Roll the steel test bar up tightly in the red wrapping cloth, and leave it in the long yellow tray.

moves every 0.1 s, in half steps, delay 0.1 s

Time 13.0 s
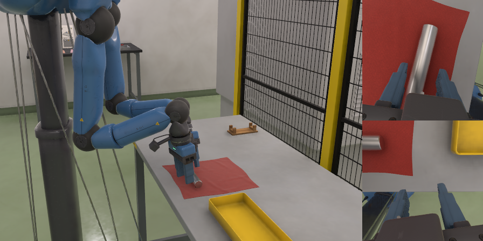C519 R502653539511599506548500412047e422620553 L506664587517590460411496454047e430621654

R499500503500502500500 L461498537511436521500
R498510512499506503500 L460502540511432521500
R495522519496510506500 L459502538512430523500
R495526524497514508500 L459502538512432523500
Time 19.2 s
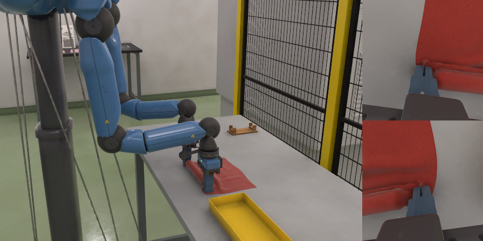C519 R522675558500600500528500404002e443621550 L505674614501600500528500404002e434621652

hold
R499500498498500501513 L498500501501500502513
R499498498
R499496498 L498498501
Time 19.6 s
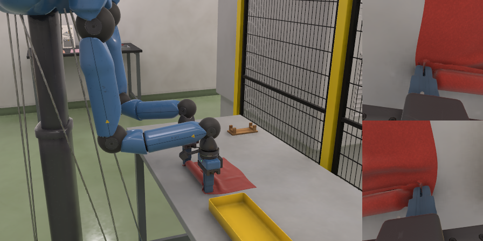C519 R522675558500600500528500404002e443621550 L505674614500600500528500404009e435621652

hold
R499498498
R500494500 L499494498
R497482499 L499480498
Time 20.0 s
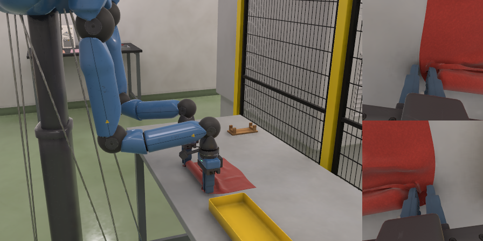C519 R522674558500600500528500404015e443621550 L505674614500600500528500404015e435621652

R496466500 L497466499
R493452499 L493452499
R491446499 L490446497
R493466499 L493466499
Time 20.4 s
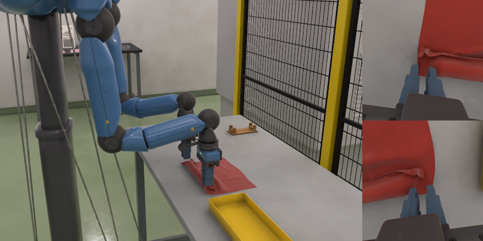C519 R521663557500600500528500404015e443621550 L503663614500600500528500404015e435621652

R497490499 L498490501
hold
L502500499
R500500500500500500540 L500500500500500500540
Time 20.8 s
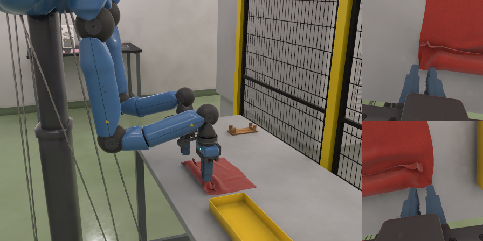C519 R521663557500600500528500404015e443621550 L503663614500600500528500404015e435621652

R516502517500500500540 L500500500500500500540
R540508544500500500540 L500500500500500500540
R556512559500500500540 L500500500500500500540
R560514564500500500540 L501500502500500500540
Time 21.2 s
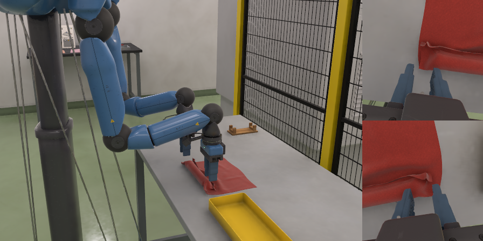C519 R528665565500600499528500404046e451620552 L503663614500600500528500404043e435621652

R559512565502500499540 L501500502500500500540
R558512563502500499539 L500500500500500500539
R558512563
R556512564
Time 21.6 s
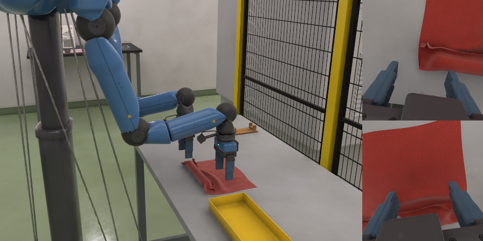C519 R541668580499600500528500404094e465616558 L503663614500600500528500404090e435621652

R554512560
R550514555
R535520540
R518526518
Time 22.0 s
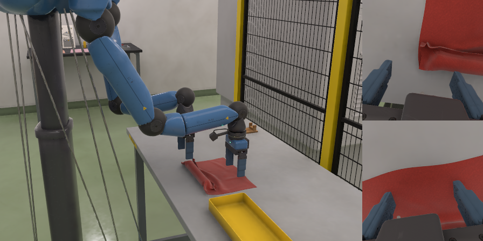C519 R552671591499600500528500404094e477610564 L503663614500600500528500404094e435621652

R505526507
R500518500
R502508499
R507504501
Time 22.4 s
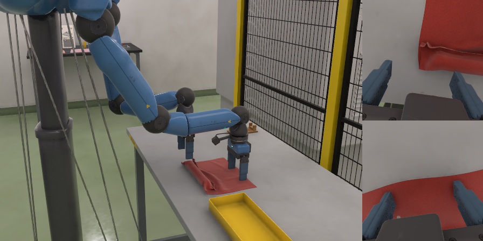C519 R553675592500600500528500404094e478609565 L503663614500600500528500404094e435621652

R510504503
R512504504
R514504503
R512504502
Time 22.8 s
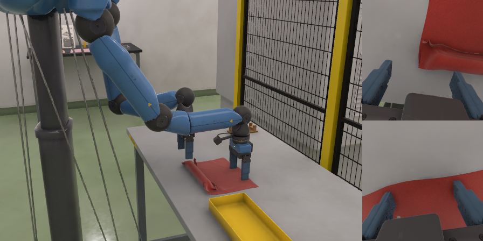C519 R555675593500600500528500404094e481608566 L503663614500600500528500404094e435621652

R510490498
R508470493
R507462475500492500500
R506468452500476500500
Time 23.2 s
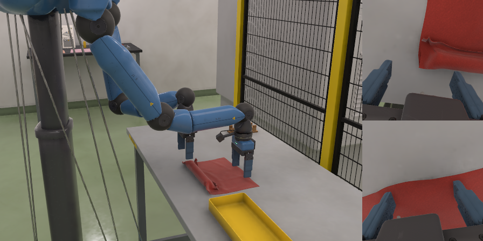C519 R557669589500600500533500406094e481608565 L503663614500600500528500404094e435621652

R508472434501468497500 L500498483500500496500
R507474428501466497500 L502498456503498490500
R509476425502464499500 L504498440505498485500
R511476426502464499500 L504500436504498483500
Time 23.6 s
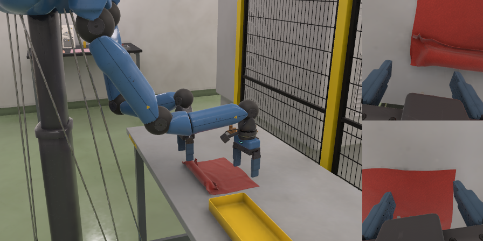C519 R559664575501600502554501416094e480609559 L504663606506600502529500404094e436620650

R509478427499466498500 L505500438505498485500
R509478427499466498500 L504498440505500485500
R509476425499464498500 L504498440504500483500
R509474427499464498500 L503498438504498483500
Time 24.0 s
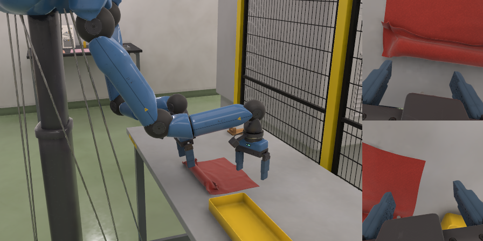C519 R561659557502600503577500437094e481610552 L505663591520598507530501405094e438619644

R507482448500474500500 L501498454502498488500
R504492477 L501498480500500496500
L501500497
hold
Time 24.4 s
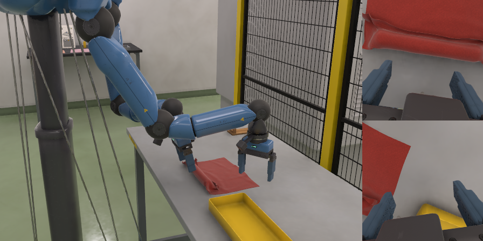C519 R562657552502600503582500443094e482609550 L505662586523597508531500405094e439619641

hold
hold
R500498494502480499500 L503526501
R501498487504460498500 L510548503
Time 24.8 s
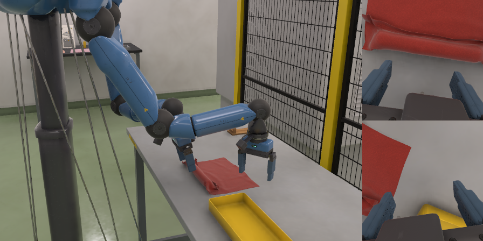C519 R562657552502600503586500448094e482609550 L506665586523597508531500405094e439619641

R503496486504454498500 L517546504
R502496488502454499500 L522532506
R502496488502454499500 L528510510
R502496488504454500500 L535490512
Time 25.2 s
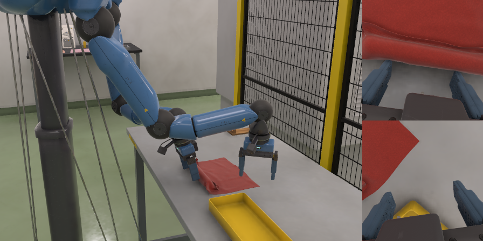C519 R563656549501600506598500481094e483608548 L510672588523597508531500405094e441618641

R502496488504454500500 L539484510
R501498487502456499500 L541486511
R501498487502456499500 L541490511
R502496488502458499500 L542494513
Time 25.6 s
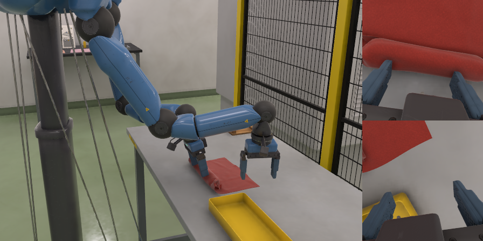C519 R563655546498600509598500521094e485607546 L520668591523597508531500405094e446617639

R501498493502474499500 L542496513
L542498513
L542500513
R500498500500500500500 L541500511
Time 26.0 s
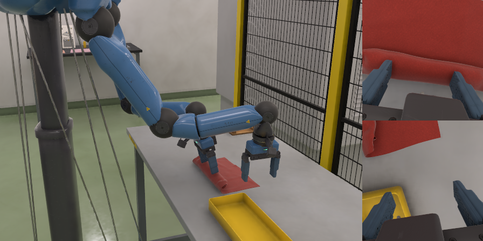C519 R563655545497600509596500528094e485606546 L529667593523597508531500405094e452615637

L536496509
R500500500 L527490508
L503478501
L475468493
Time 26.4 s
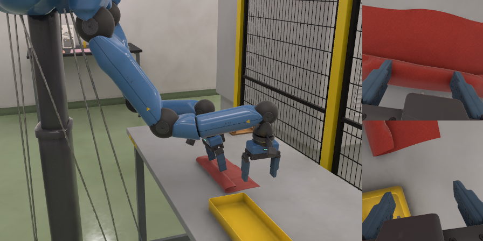C519 R563655545497600509596500528094e485606546 L534665595523597508531500405094e455614636

L441480483
L422494478
L445500486
hold
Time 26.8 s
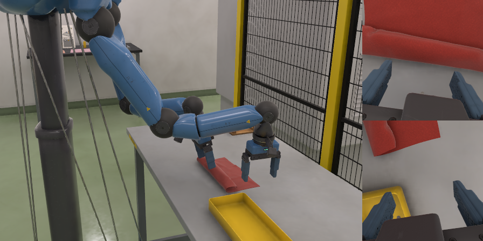C519 R563655545497600509596500528094e486606546 L521662591524597508531500405094e447617638

hold
hold
hold
hold
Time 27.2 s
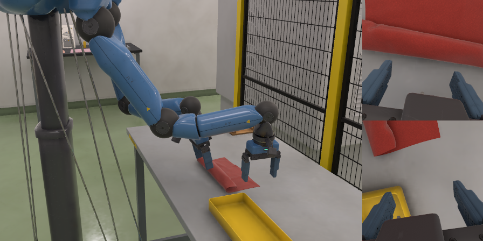C519 R563655545497600509596500528094e486606546 L521662591523597508531500405094e447617638

L497500499
R496498502
R498498501 L497500499
hold
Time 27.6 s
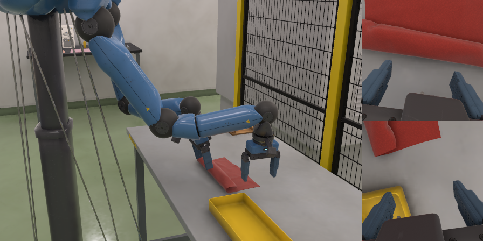C519 R563655545498600509596500528094e485607546 L521662591523597508531500405094e447617638

hold
hold
L503528501
L507554501
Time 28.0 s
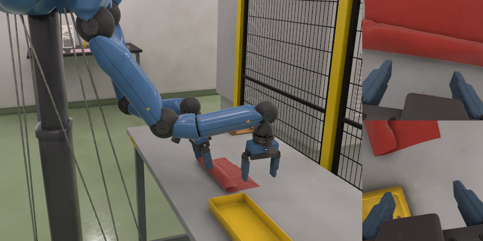C519 R563655545497600509596500528094e485607546 L521665591523597508531500405094e447617638

L512552504
L519536505
L525510509
L530486510
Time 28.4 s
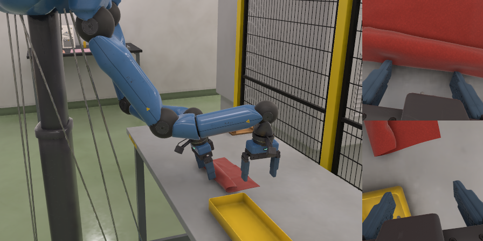C519 R563655545497600509596500528094e485607546 L526673592523597508531500405094e449616638

L534480510
L537484511
L537488511
L538492513
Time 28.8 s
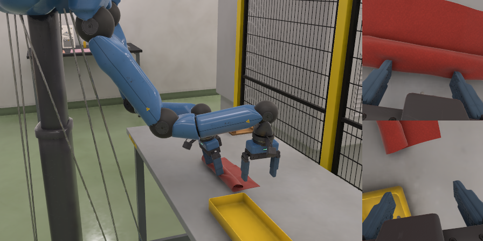C519 R563655545498600509596500528094e485607546 L534669595523597507531500405094e454614636

L539496512
L539498512
L539500512
L539500512
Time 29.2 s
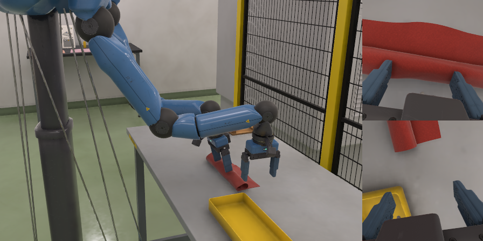C519 R563655545498600509596500528094e485607546 L543667598523597508531500405094e460611635

L539502510
L537504511
L532496511
L520488507
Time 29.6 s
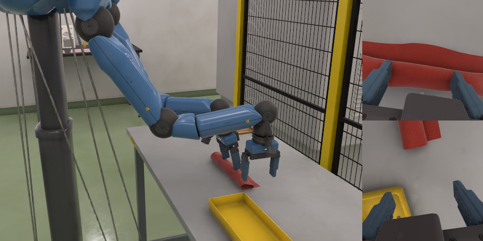C519 R563655545498600509596500528094e485607546 L550667600523597508531500405094e467608634

L497478499
L468474491
L439484482
L426494478
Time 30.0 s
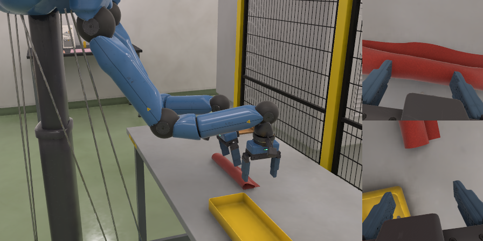C519 R563655545497600509596500528094e485607546 L544663598523597508531500405094e462611635

L449500486
hold
hold
hold
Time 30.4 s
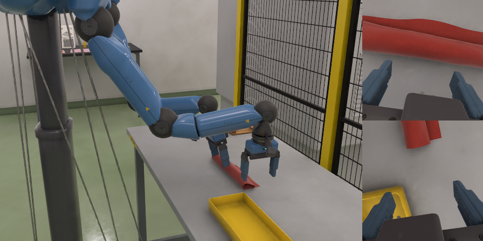C519 R563655545497600509596500528094e485607546 L537662596524597508531500405094e458613636

L500500500
hold
L496514500
L496544500
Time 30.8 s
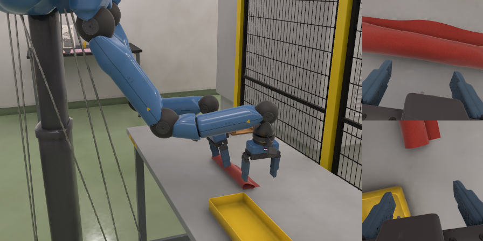C519 R563655545497600509596500528094e485607546 L537664596523597508531500405094e457613636

L504552500
L519534503
L529510508
L535492512
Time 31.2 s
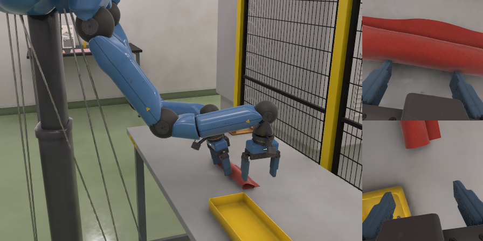C519 R563655545497600509596500528094e485607546 L541672597523597508531500405094e460612635

L539484512
L539488512
L539492512
L539498512
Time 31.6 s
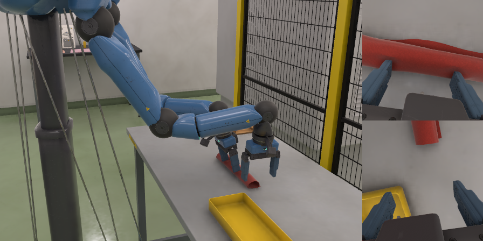C519 R563655545498600509596500528094e485607546 L549668599523597508531500405094e466608634

L539500512
L538500513
L534502510
L530502510
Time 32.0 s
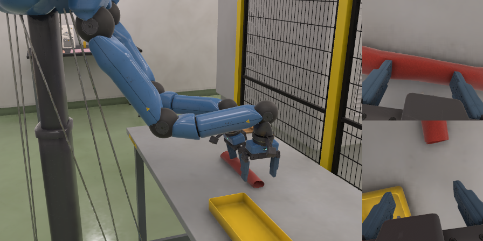C519 R563655545497600509596500528094e485607546 L558667602524597508531500405094e473604633

L523504508
L517506506
L515508505
L513508506
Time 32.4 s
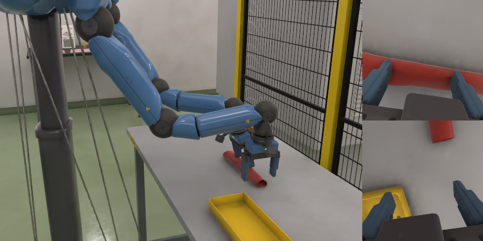C519 R563655545498600509596500528094e485607546 L562667603524597508531500405094e477601633

L510510504
L510512503
L508504503
L506490504
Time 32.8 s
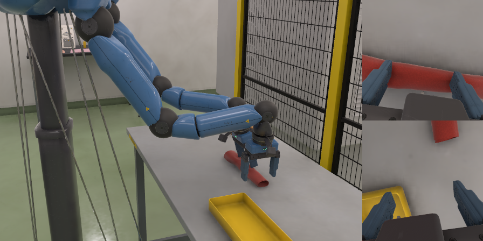C519 R563655545498600509596500528094e485607546 L565667604523597508531500405094e479599632

L497476514
L479464532499500503500
R497500520 L457466554498500505500
R495504556500498500500 L442472571499502507500
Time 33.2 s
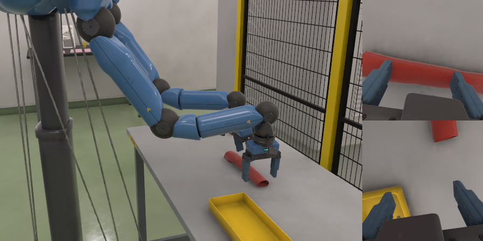C519 R563655548497600510596500528094e485607546 L559660612521598507530500405094e474605637

R493506583 L433478579497502510500
R495508588500498500500 L434480583497500510500
R497508588500498500500 L436480582499500509500
R496508586500498500500 L435478580499502509500
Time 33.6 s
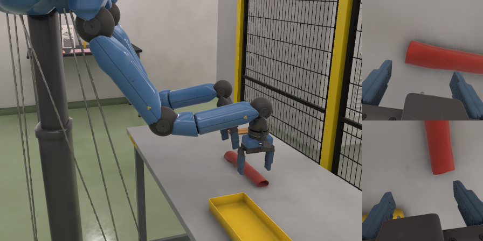C519 R562657565497600509596500530094e484607554 L546655628516599505530500405094e462613647

R496508586 L435478578497502510500
R495508584502498499500 L433478579497500510500
R496508586 L448484562499500507500
R494508587500498500500 L475494529
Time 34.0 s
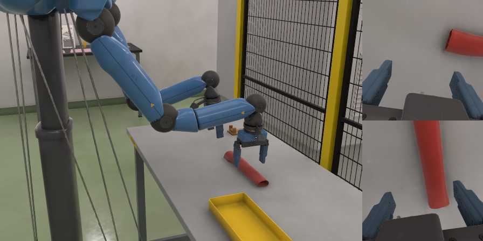C519 R561659584497600509595500531094e485606561 L533651644510599502529499404094e452617653

R496508586500498500500 L494498507
R498508585500498500500
R498506565502498499500
R499502529 L500500500
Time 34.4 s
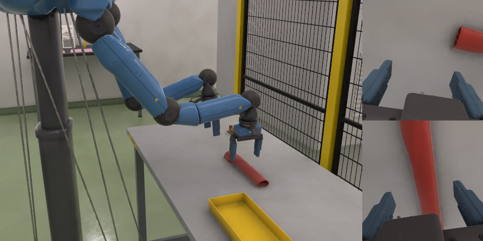C519 R560661602497600509595500532094e487603569 L533651645510600503529500404094e452617653

R498500505
hold
hold
hold
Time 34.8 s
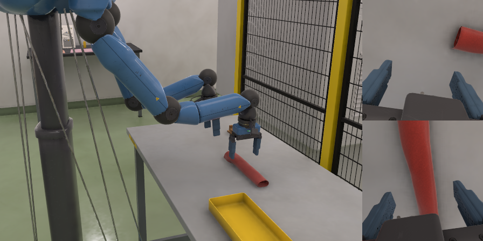C519 R560661603497600509595500532094e487603569 L532651645510600503529500404094e452617653

hold
R502500499 L501500502
L501500502
hold
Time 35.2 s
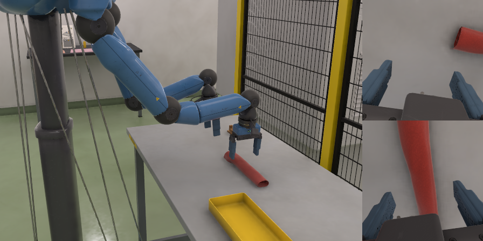C519 R560661603497600509595500532094e487603569 L533651645509600503529500404094e452617653

hold
R500522500500500500476
R502544499 L500500500
R502550499500498500500
R503544501
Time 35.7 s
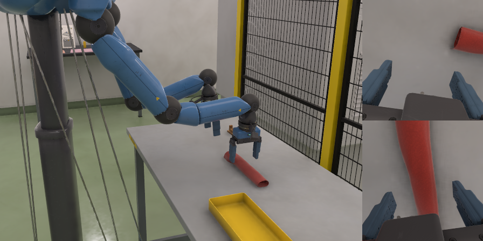C519 R560669603497600509594500533070e488602569 L533651645510600503529500404094e452617653

R500534500
R498524501
R498512501
R500504500
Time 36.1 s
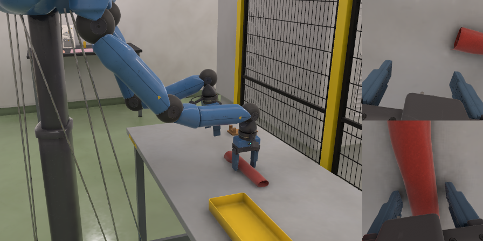C519 R560674603496599509594500533070e489602570 L533651645510600503529500404094e452617653

hold
hold
R500498500500500500460
R499498498500500500460
R497500499500500500460
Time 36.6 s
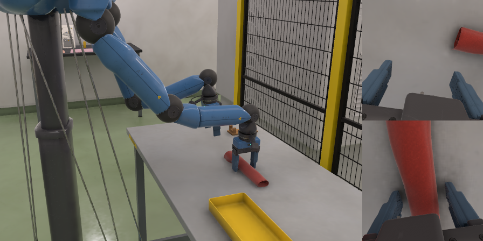C519 R561675603497600509594500533070e489602570 L533651645510600503529500404094e452617653

R498500501
R501498502500500500460
R500498500500500500460
R497500499500500500490
